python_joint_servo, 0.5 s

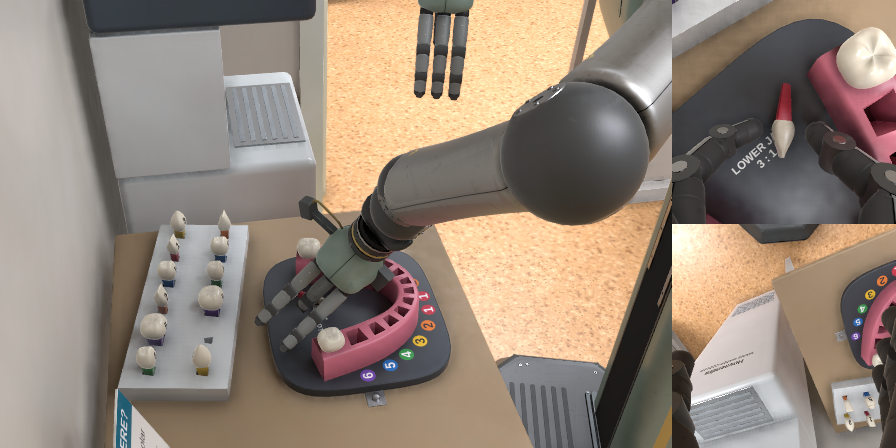R joints 118 12 -99 128 -70 20 118, 337 -1 271, 0 0 -100, 0 100 0, 126, tips 0 -75 145, 23 74 147, 0 74 147, -23 74 147. L joints 92 63 -136 122 -17 -30 -172, 472 245 40, 45 -24 -86, -48 -88 -1, 30, tips 0 24 145, 23 -102 129, 0 -23 147, -23 -101 130. Torso joints 784. Camera 364 1017 790, 9 -77 -63, -99 -12 2
right.servo_j([2.063, 0.207, -1.729, 2.239, -1.225, 0.342, 2.054])
right.gripper.move(0.126)
right.move_thumb(0.000, -0.075, 0.145)
right.move_index(0.023, 0.074, 0.147)
right.move_middle(0.000, 0.074, 0.147)
right.move_ring(-0.023, 0.074, 0.147)
left.servo_j([1.609, 1.103, -2.378, 2.133, -0.300, -0.523, -3.005])
left.gripper.move(0.030)
left.move_thumb(0.000, 0.024, 0.145)
left.move_index(0.023, -0.102, 0.129)
left.move_middle(0.000, -0.023, 0.147)
left.move_ring(-0.023, -0.101, 0.130)
torso.move(0.784)

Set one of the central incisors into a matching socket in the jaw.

right.servo_j([2.061, 0.206, -1.731, 2.240, -1.224, 0.339, 2.055])
left.servo_j([1.612, 1.088, -2.409, 2.123, -0.266, -0.524, -3.011])
left.move_thumb(0.000, 0.025, 0.145)
left.move_index(0.023, -0.103, 0.130)
left.move_ring(-0.023, -0.103, 0.129)
torso.move(0.785)
